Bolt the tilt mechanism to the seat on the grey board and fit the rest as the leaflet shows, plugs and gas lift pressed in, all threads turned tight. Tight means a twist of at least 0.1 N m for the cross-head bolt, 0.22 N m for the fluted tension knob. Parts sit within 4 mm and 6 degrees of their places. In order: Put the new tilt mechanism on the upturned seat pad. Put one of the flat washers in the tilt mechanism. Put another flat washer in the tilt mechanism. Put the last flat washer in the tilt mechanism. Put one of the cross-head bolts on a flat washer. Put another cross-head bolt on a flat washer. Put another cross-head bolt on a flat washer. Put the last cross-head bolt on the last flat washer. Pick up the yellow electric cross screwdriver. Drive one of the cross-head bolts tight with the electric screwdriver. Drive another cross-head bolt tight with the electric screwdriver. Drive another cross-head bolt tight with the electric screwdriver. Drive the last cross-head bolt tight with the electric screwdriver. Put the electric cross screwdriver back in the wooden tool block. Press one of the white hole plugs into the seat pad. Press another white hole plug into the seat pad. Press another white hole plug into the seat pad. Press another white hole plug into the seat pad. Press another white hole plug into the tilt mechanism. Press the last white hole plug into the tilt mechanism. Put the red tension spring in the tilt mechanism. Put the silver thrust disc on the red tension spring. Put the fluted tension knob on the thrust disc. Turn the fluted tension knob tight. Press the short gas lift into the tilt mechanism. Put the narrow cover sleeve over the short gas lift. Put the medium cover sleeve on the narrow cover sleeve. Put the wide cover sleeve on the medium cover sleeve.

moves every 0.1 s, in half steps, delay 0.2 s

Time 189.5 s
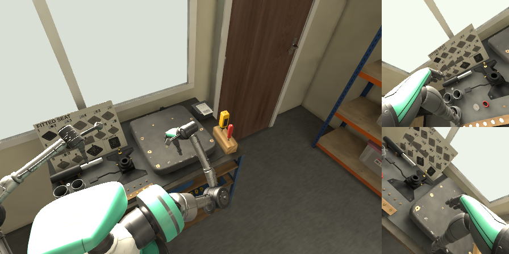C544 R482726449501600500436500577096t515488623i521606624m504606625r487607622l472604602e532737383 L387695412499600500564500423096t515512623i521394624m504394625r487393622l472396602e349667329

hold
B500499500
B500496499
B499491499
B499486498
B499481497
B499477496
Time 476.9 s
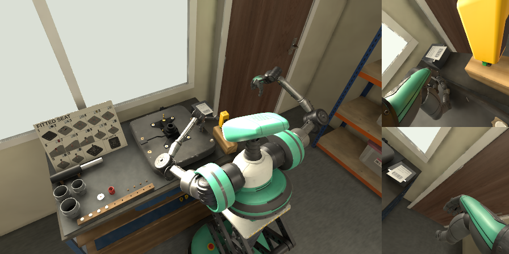C544 R607712550511599510461495592055t515512625i521582626m504582626r487583622l472585609e671710484 L522765519503600495491496401004t517467607i520441609m506455563r489457556l478458551e473738427

L470470468t500504500i500498499
L447472446t500504500i499495500m500501503r500501502l500501502
L431480430500500500500t501502500i499496500m500500506r500501504l501502503
L424486422m500500506l501502506
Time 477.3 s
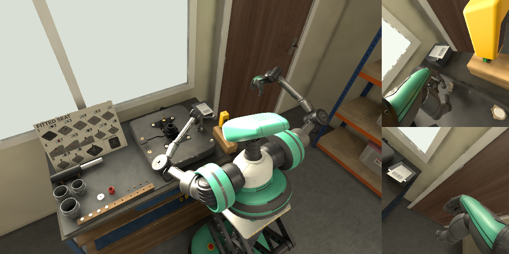C544 R607712550511599510461495592055t515512625i521582626m504582626r487583622l472585609e671709484 L516761512502600496491496400009t517470607i519438608m506455564r489458556l478459551e468737421

L423490419500500500500m500500506r501501506l500500504e448492408
L422492421502500501500m500501505l500500503e451486402
L422492421t500500499m500501504r500501504
L422496421l501500502
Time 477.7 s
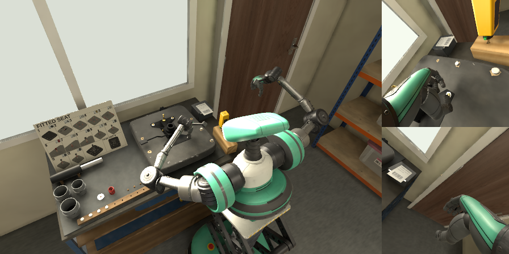C544 R607712550511599510461495592055t515512625i521582626m504582626r487583622l472585609e672709484 L500758495502600497491498400011t517471607i518435608m506456571r490459563l478460557e456736402

L422496421500500500500r500500502
L423498419502500501500m500500501
L423500419r500500501l500501501
L422502421
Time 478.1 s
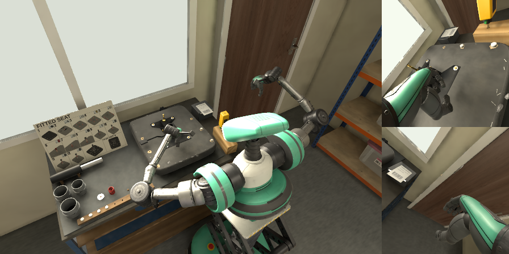C544 R607712550511599510461495592055t515512625i521582626m504582626r487583622l472585609e671710484 L481758476502600499491499400010t517471606i518435608m506456574r490459566l479460559e451731378

L422502423500500500500
L424504422
L424504422502500501500
L422506421
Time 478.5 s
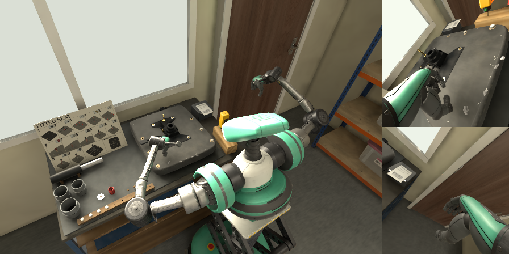C544 R607712550511599510461495592055t515512625i521582626m504582626r487583622l472585609e671710484 L466758461502600499491500400010t517471606i518435608m506456574r490460566l478461559e453718354

L421508420
L422508421500500500500e540438444
L422510421502500501500
L422512421
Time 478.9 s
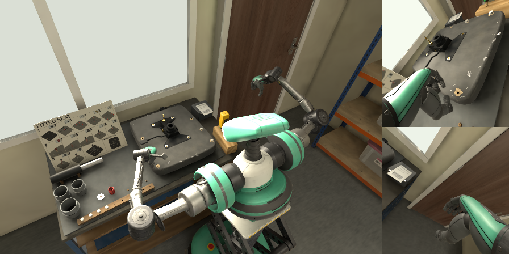C544 R607712550511599510461495592055t515512625i521582626m504582626r487583622l472585609e671710484 L449760444501600501491501400010t517471606i518435608m506456574r490460566l478461559e461701338

L424514422
L424516422
L424518422501500503500
L424520422
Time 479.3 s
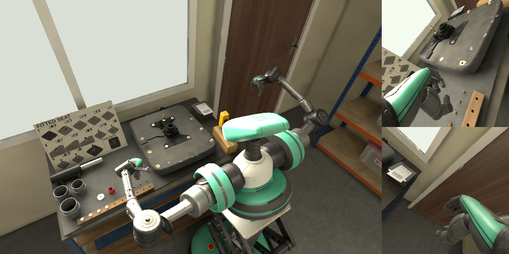C544 R607712550511599510461495592055t515512625i521582626m504582626r487583622l472585609e672709484 L433763427501600502492502400010t517471606i518435608m506456574r490460566l478461559e467696332

L426522423502502501500
L426524423
L425528425
L427532426
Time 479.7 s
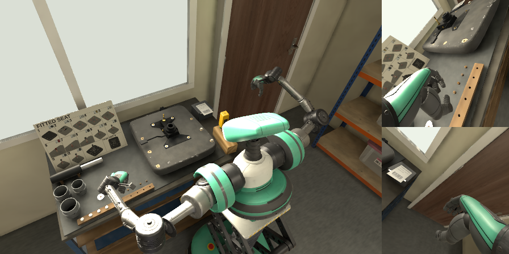C544 R607712550511599510461495592055t515512625i521582626m504582626r487583622l472585609e672709484 L416768411500600504491504400010t517471606i518435608m506456574r490460566l478461559e469698330

L432534428502498501500
L445532442
L459524459499500502500
L479514480
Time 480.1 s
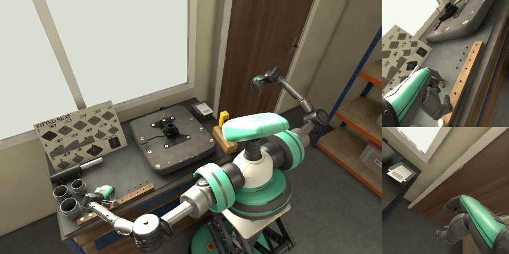C544 R607712550511599510461495592055t515512625i521582626m504582626r487583622l472585609e671709484 L402775396500600505492505400010t517471606i518435608m506456574r490460566l478461559e466702332

L495504493
hold
hold
L499510502
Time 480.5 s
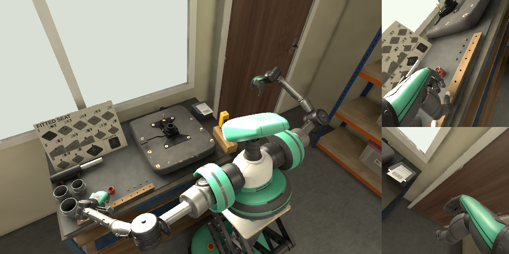C544 R607712550511599510461495592055t515512625i521582626m504582626r487583622l472585609e671709484 L399777393500600504491504400010t517471606i518435608m506456574r490460566l478461559e465704333

L499520502
L500520500
L500514500
hold
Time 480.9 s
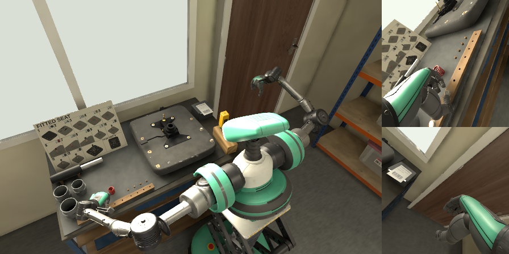C544 R607712550511599510461495592055t515512625i521582626m504582626r487583622l472585609e671709484 L399780393500600504491504400010t517471606i518435608m506456574r490460566l478461559e464704334

Lt500497500i500503500
Lt500495500i500505500
Li500505500
L502500501i500505500
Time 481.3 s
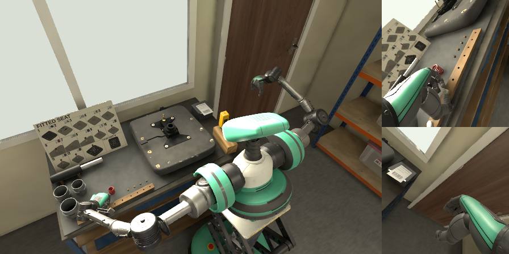C544 R607712550511599510461495592055t515512625i521582626m504582626r487583622l472585609e671709484 L399781393500600504491504400005t517468606i518439608m506456574r490460566l478461559e464705334

Li500505500
Lt500502499i500501499
Lt501498498i501503497m500500498r500500499l501500499
Lt501495497i501505496m500500497r500500497l501499497
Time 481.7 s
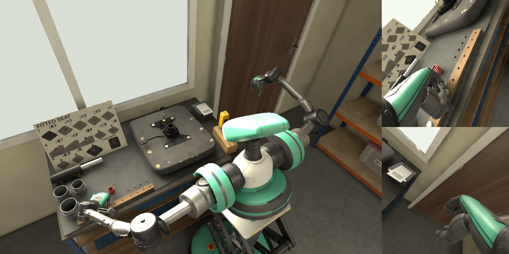C544 R607712550511599510461495592055t515512625i521582626m504582626r487583622l472585609e671709484 L399781394500600504491504400004t517468607i518441609m506456574r490460566l478461559e464705334

Lm500500497
Lt501494497i501507497m500500497r500500497
Lm500500497r500500497l501500498
L500496500m500500497l500500498
